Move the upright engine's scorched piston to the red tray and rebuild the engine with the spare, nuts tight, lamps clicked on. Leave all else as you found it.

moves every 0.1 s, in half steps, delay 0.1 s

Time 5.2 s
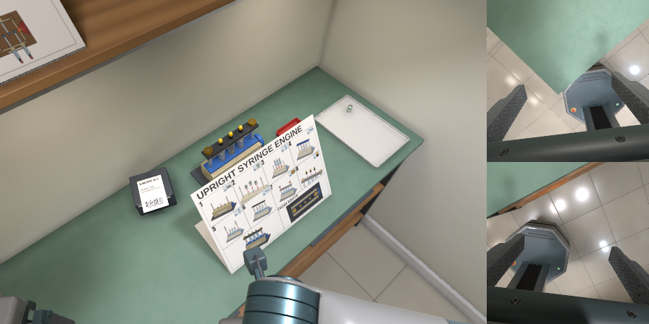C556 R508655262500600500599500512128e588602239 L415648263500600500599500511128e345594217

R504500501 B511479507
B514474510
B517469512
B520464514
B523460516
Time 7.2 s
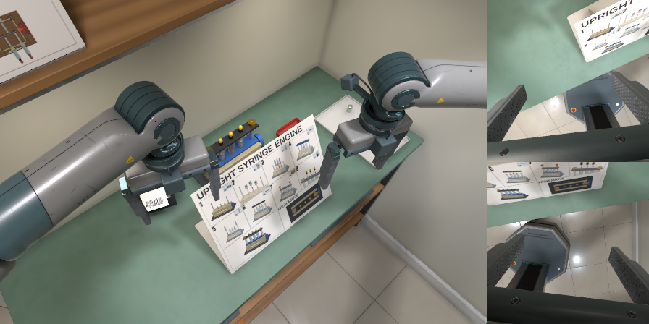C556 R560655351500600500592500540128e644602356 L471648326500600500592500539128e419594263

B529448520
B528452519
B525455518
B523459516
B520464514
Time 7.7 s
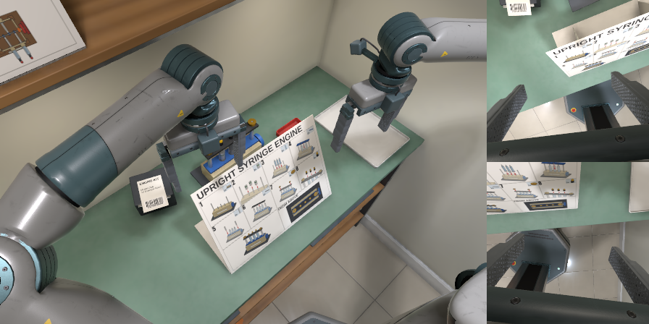C556 R568655374500600500589500546128e651602380 L481648343500600500589500546128e431594274

B517469512
B514474510
B511480508
B508486505
B505492503
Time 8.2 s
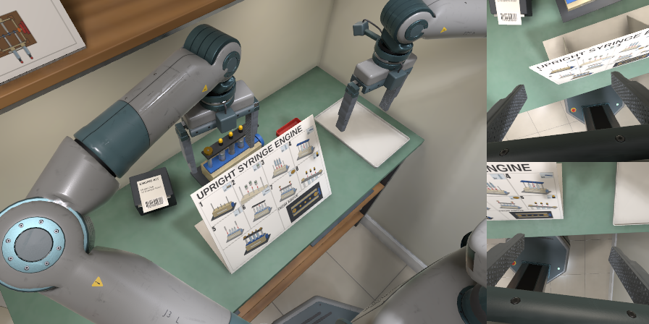C556 R572655389500600500587500550128e655602400 L487648354500600500587500550128e441594284

hold
hold
hold
hold
hold
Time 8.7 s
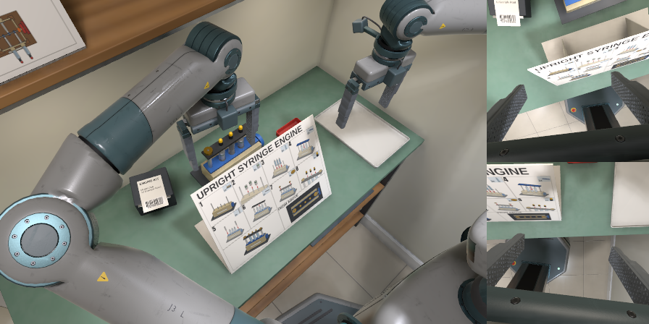C556 R572655390500600500587500550128e655602401 L487648355500600500587500550128e441594284

hold
hold
hold
L500500497500500500460
L499514504500496500460
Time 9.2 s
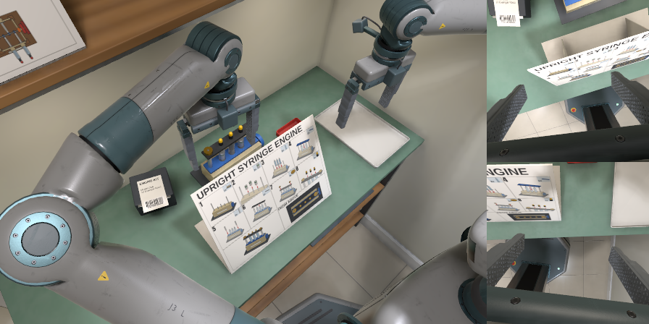C556 R572655390500600500587500550128e655602401 L487648355500600500587500550119e441594284

L494532514500490500460
L487560527500478500460
L482582541500468500460
L479588550500460500477e499536535
L483578554501456501500
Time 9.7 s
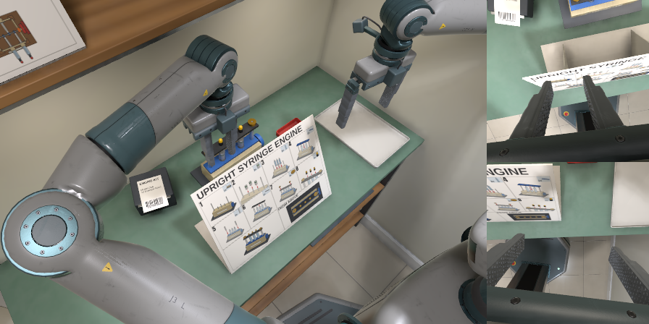C556 R572655390500600500587500550128e655602401 L485660360500600499579500562033e440598288

L486562554501454501500
L489550551501454501500
L487542550503454500500
L489542551503454500500
L486542551503454500500
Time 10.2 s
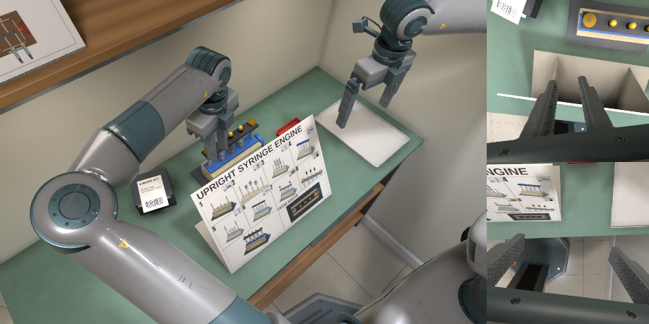C556 R572655390500600500587500550128e655602401 L481674374500600499550500587032e443605298

L489540551501456501500e520516542
L490538550500456500500e521514541
L492534548501454501500
L495530542501454501500
L499526538501454501500
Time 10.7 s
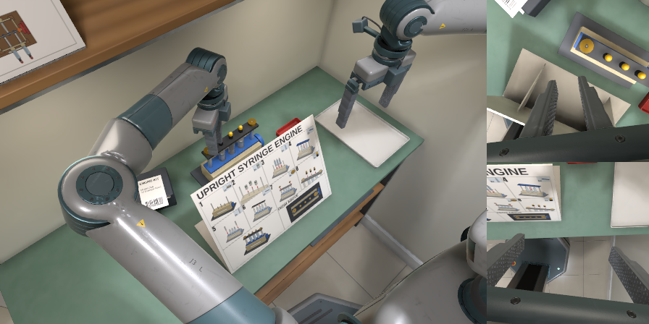C556 R572655390500600500587500550128e655602401 L479682385500600499517501599032e447607306

L500522534503454500500
L503518534503454500500
L503514531501454501500
L504514530500456500500
L504514530500456500500
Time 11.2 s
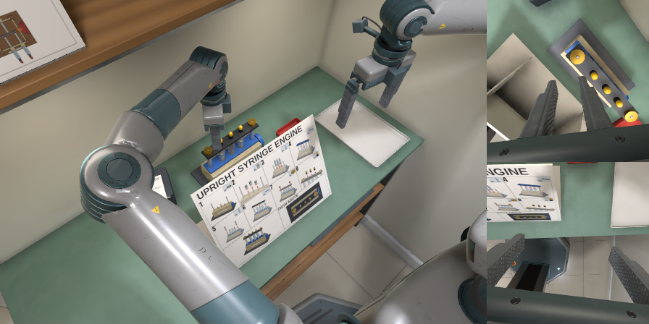C556 R572655390500600500587500550128e655602401 L479686392500600500486500599032e450609311

L503514531500456500500
L503514531501454501500e526508531
L503514531501454501500e527504530
L504514530501454501500
L504512527503458500500
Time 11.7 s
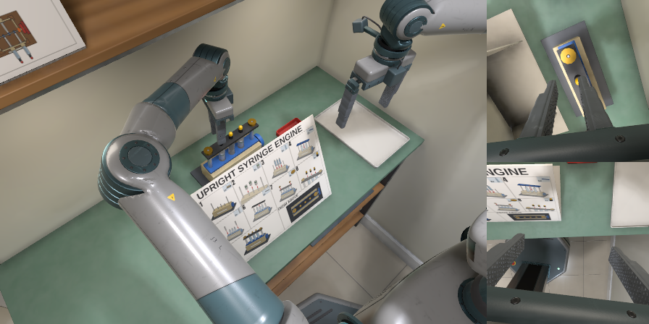C556 R572655390500600500587500550128e655602401 L480690400500600499450501586032e457610319

L504510521503466500500
L500508514501476501500
L500504506500486500500
hold
R500498497
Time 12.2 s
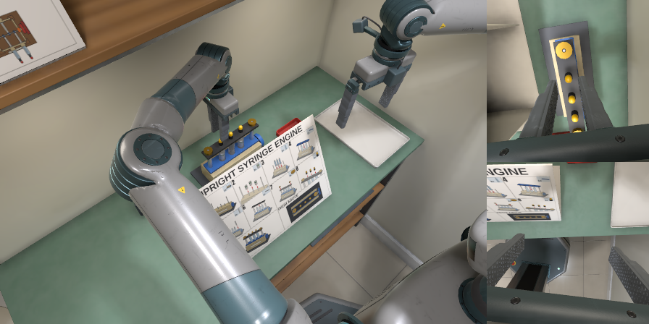C556 R573655390500600500587500550128e655602401 L480692403500600500435500576032e459612322

L500498497
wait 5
L500496494
hold
hold
hold
L500508497
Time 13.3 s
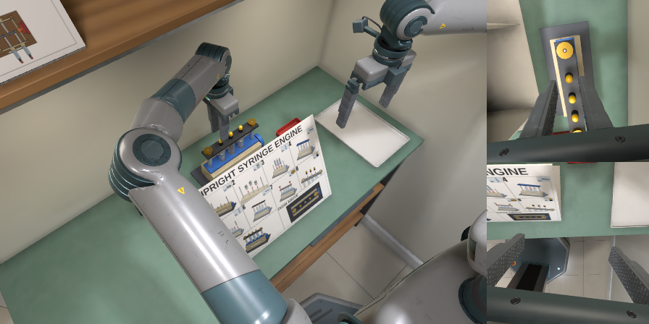C556 R573655390500600500587500550128e655602401 L480692403500600500435500576032e459611321

L500520500
L500540500
L500554500
L500552497
L500540497
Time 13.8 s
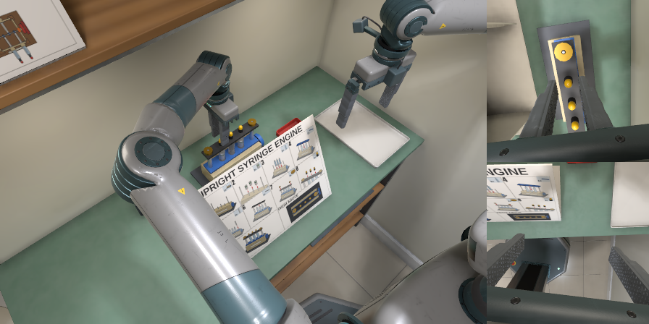C556 R573655390500600500587500550128e655602401 L480699404500600500435500576032e458615322

L500520497
hold
hold
L500500497500500500468
hold
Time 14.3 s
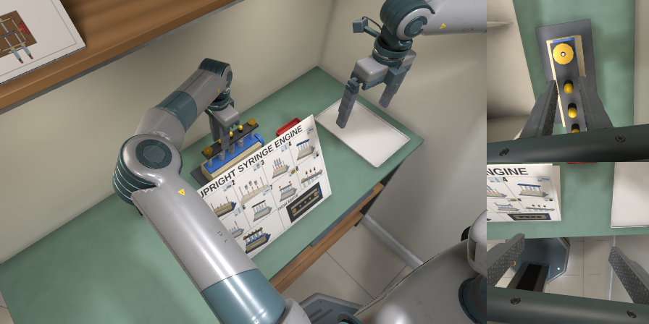C556 R573655390500600500587500550128e655602401 L480703404500600500435500576020e458618323

hold
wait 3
L501482496
L501464496
L500436494
L497424492
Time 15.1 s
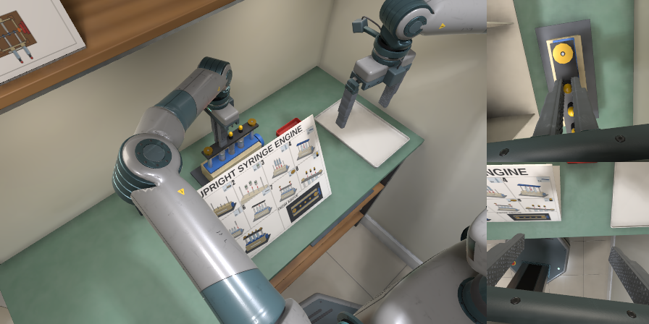C556 R572655390500600500587500550128e655602401 L480701404500600500435500576013e458616323

L486432483e499466482
L472454469
L452478446
L435492427
L422500411
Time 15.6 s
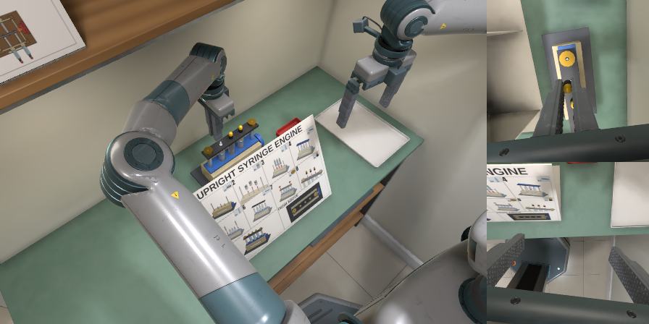C556 R573655390500600500587500550128e655602401 L475689398500600500435500576013e452609313

L415506404
L412514401e435504410
L413522403
L418534404
L418544407
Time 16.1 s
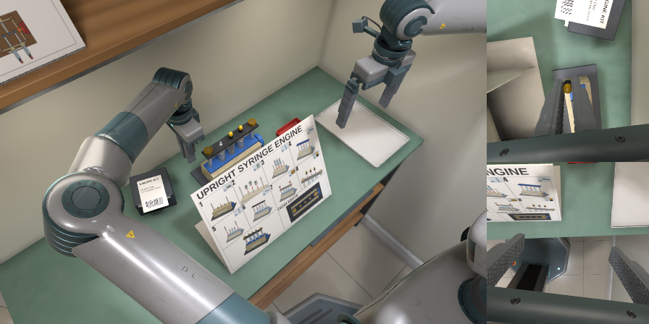C556 R572655390500600500587500550128e655602401 L458692379500600500435500576013e440609297

L419550408
L419550408e457532415
L422550408e461534417
L420552410e466534415
L425558411e470538420
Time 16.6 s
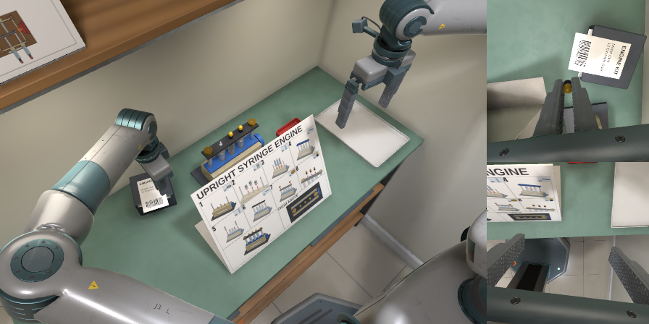C556 R572655390500600500587500550128e655602401 L438703358500600500435500576013e427617273

L429566413e474540424
L442578420
L454590427e480558444
L469600435e481572451
L477604444e486570463
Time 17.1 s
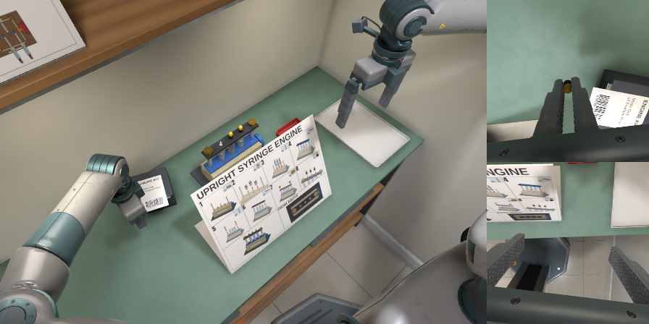C556 R572655390500600500587500550128e655602401 L424720340500600500435500576013e422629258

L487602462e491558486
L493596479e497542506
L500572492
L503546497
L503520500
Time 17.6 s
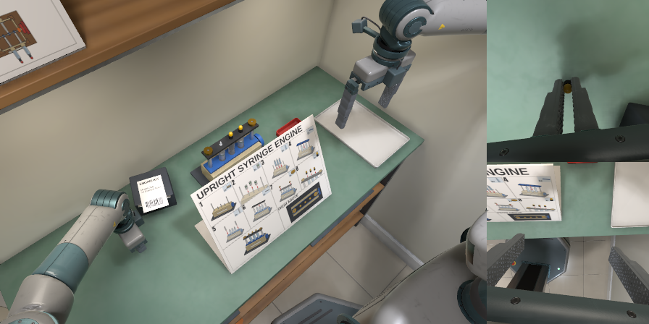C556 R572655390500600500587500550128e655602401 L422741334500600499435501576013e421638256

hold
hold
hold
hold
L501500499500500500520
hold
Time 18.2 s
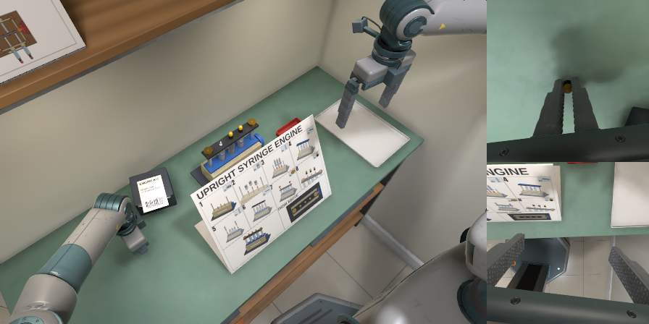C556 R572655390500600500587500550128e655602401 L422743334500600500435500576013e421638257

L501500499
hold
L501488499
L501474499
L503450500
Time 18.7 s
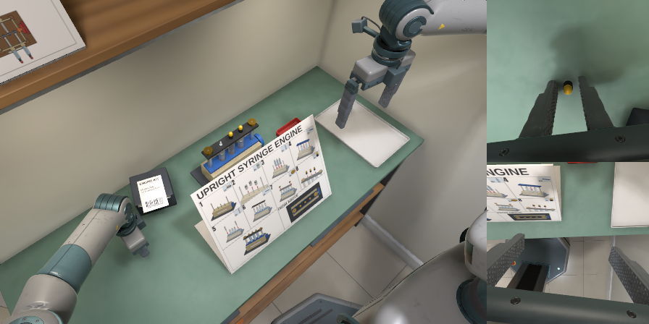C556 R572655390500600500587500550128e655602401 L422743333500600500435500576033e421638256

L504422504
L509402514
L513394530e506456517
L523394545e509454537
L533398561e513450555
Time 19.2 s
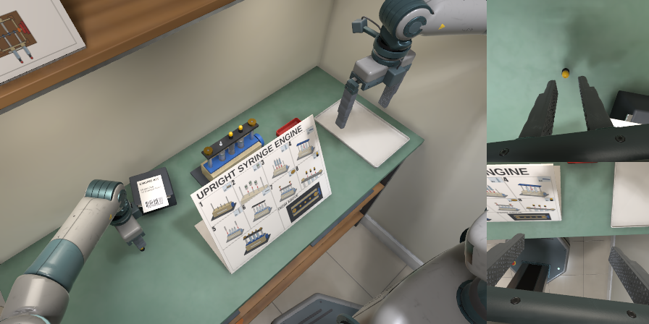C556 R572655390500600500587500550128e655602401 L423724337500600500435500576033e422630256

L547408569e517454568
L560420576e522456578
L571432582
L578442583
L581448583
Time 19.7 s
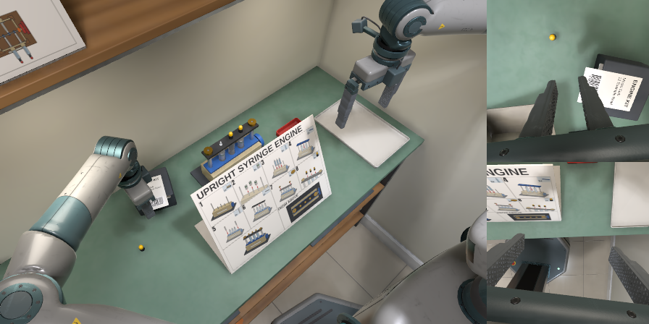C556 R572655390500600500587500550128e655602401 L434707353500600500435500576033e426621272

L584448583
L582450585e543468593
L584450583
L582456585
L585464584
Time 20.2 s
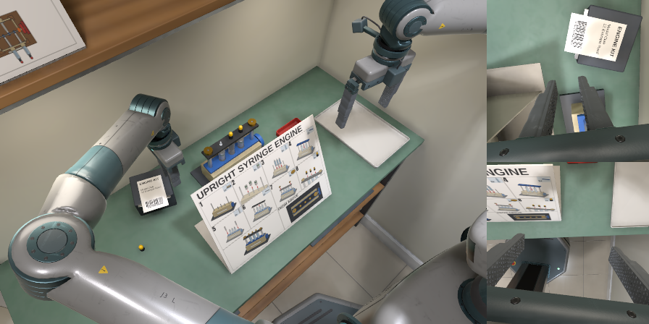C556 R572655390500600500587500550128e655602401 L450697370500600500435500576033e433615288

L587476589
L588490590
L588500590e571504599
L588506590
L587508589
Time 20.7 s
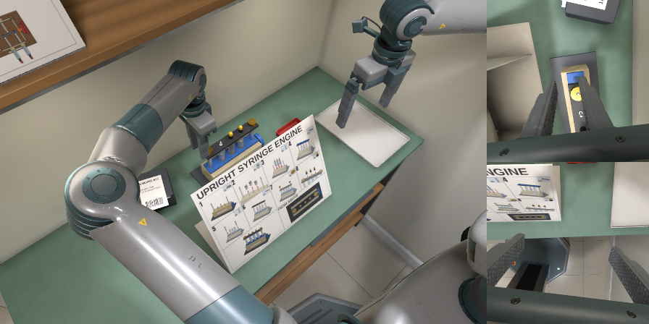C556 R572655390500600500587500550128e655602401 L471693392500600499435501576033e450613313

L584508586
L572506575
L555504555
L535502532
L517498514
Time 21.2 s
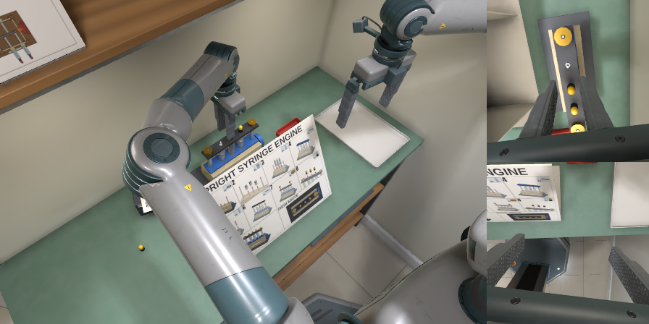C556 R573655390500600500587500550128e655602401 L487694409500600499435501576033e464617328

hold
hold
hold
hold
hold
hold
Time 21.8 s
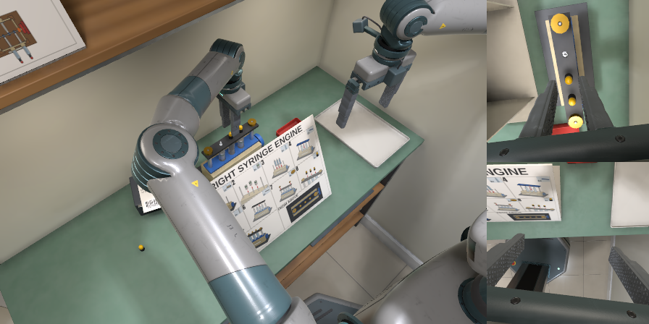C556 R573655390500600500587500550128e655602401 L488694410500600500435500576033e465617328

L500516497
L499534499
L499548499
L499546499
L500530497
hold
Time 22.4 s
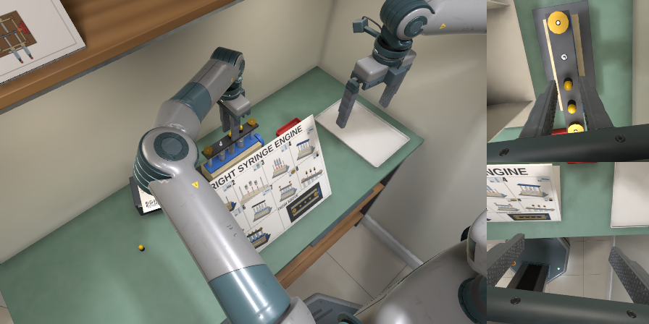C556 R572655390500600500587500550128e655602401 L488702410500600500435500576033e464621329

hold
L500498497501498501468
hold
hold
hold
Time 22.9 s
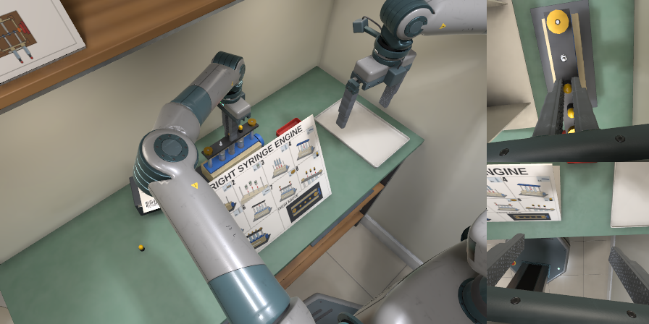C556 R573655390500600500587500550128e655602401 L488703410500600500435500576013e464621329

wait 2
L501482496
L501462496
L499436496e508470497
L496426493e508464494
L483434483e496466484
L467454468e477476472
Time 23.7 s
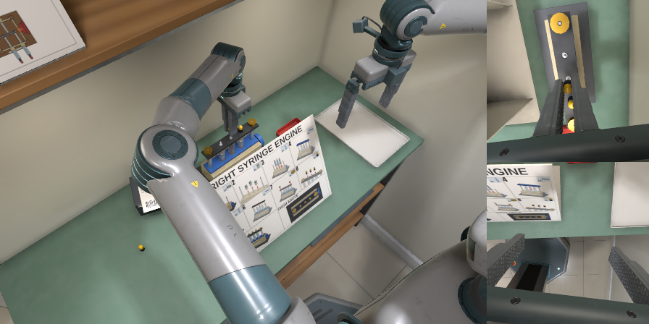C556 R573655390500600500587500550128e655602401 L488695410499600500435499576013e465616328

L443476447e453486454
L425492428e435494438
L409498416e423500424
L405502408e423502418
L402506406499500499500e428504414
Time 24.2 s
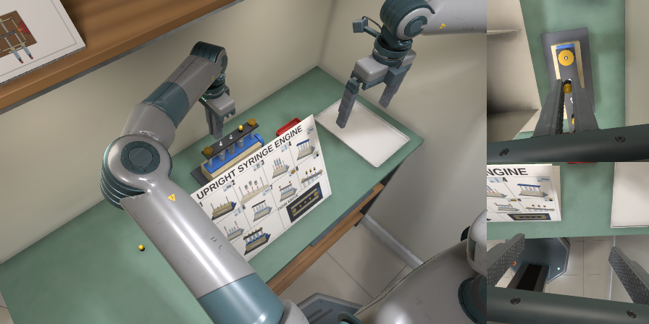C556 R572655390500600500587500550128e655602401 L473689397499600501435499576013e450612312

L403510407e433508414
L403520410e437516415
L405532411e442524417
L406544413e447528420
L411552414
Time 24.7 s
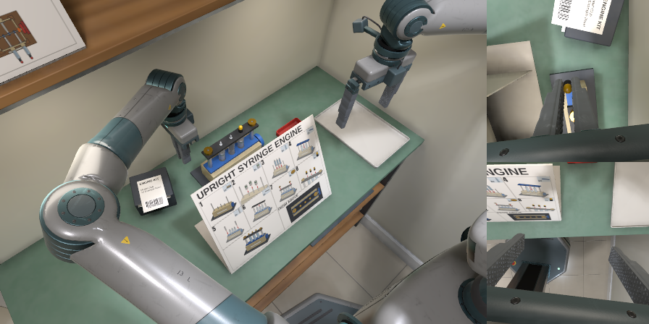C556 R572655390500600500587500550128e655602401 L454693379500600501435500576013e438613296

L412554416
L412556416
L412556416
L412556418
L412556418e474534429
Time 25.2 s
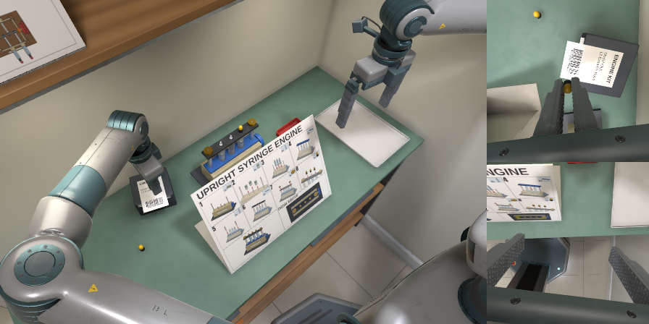C556 R572655390500600500587500550128e655602401 L434705361500600500435500576013e428621277

L416556420
L426560430
L443566444
L463580463
L480596480
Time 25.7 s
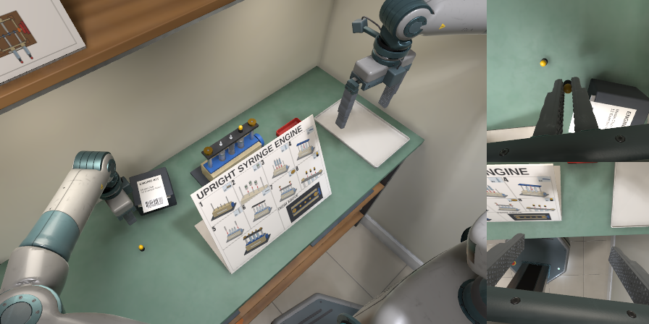C556 R572655390500600500587500550128e655602401 L416720344500600500435500576013e422631262

L493604493e499546521
L500602497e502540527
L501578499e501534518
L504550499e501526516
L503522500
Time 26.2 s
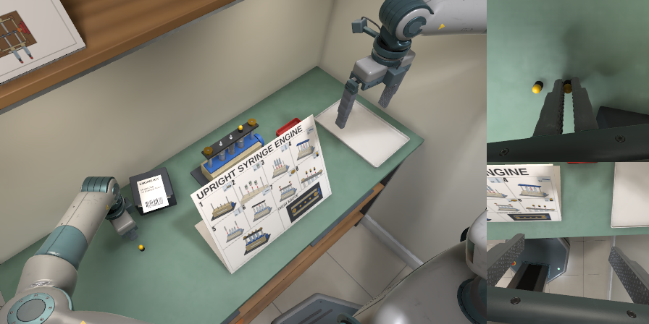C556 R572655390500600500587500550128e655602401 L414741343500600500435500576013e422639265

hold
L501502499
hold
hold
L501502499500500500520
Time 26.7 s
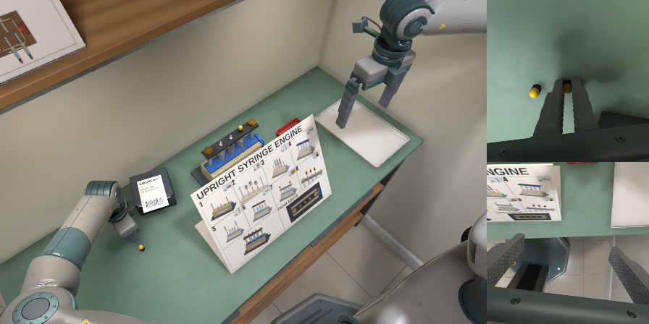C556 R572655390500600500587500550128e655602401 L414743343500600500435500576013e422640265

hold
hold
hold
L503486497
L503472497
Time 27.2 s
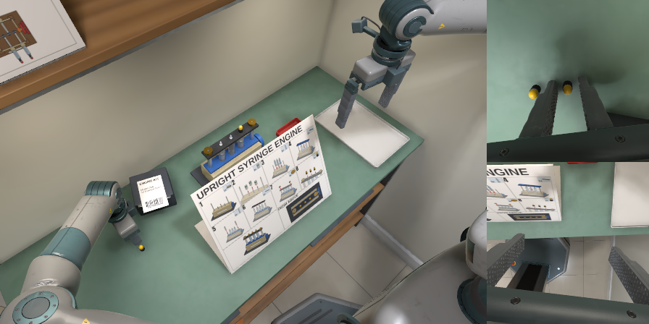C556 R572655390500600500587500550128e655602401 L414743343500600500435500576033e422640265

L501446499
L503416500
L506394503
L511390506
L524400518e507456510
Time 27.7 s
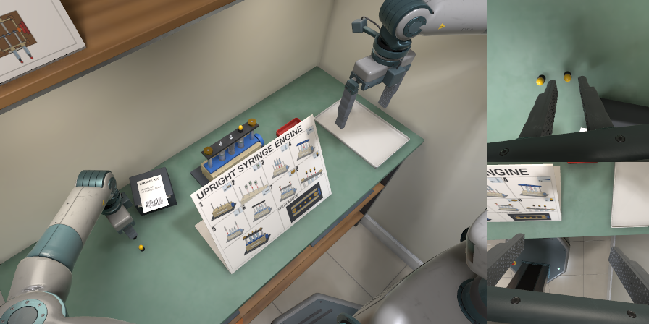C556 R572655390500600500587500550128e655602401 L415726343500600501435499576033e422633261

L540414534e511456531
L560428551e516458549
L575438563
L584442572
L588444576
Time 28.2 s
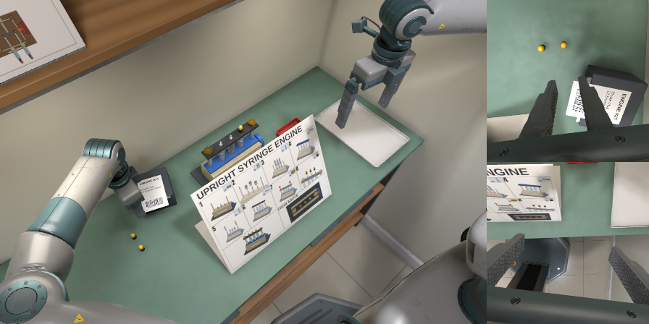C556 R572655390500600500587500550128e655602401 L425711353500600500435500576033e424625268

L589444577
L589444577e537466585
L589444577e541466586
L589444577e547464586
L589450577
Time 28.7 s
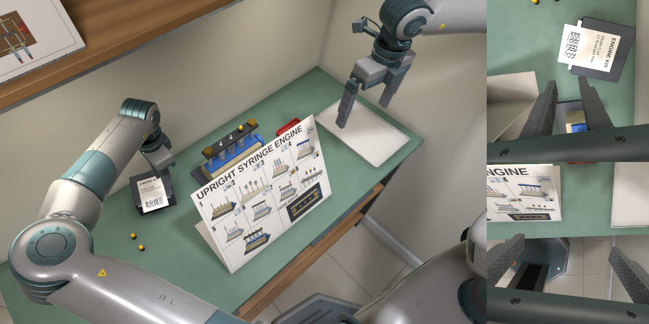C556 R572655390500600500587500550128e655602401 L446698372500600500435500576033e433616288

L591456579
L592466580
L595480583
L595494583
L597502584
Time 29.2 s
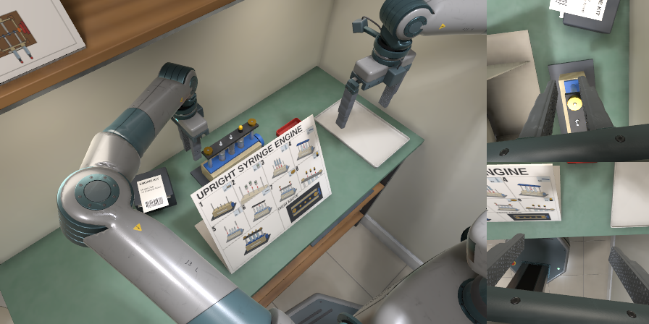C556 R572655390500600500587500550128e655602401 L464692388500600500435500576033e443613304

L597506584e580508593
L597506584
L595506583
L594506579
L581506569
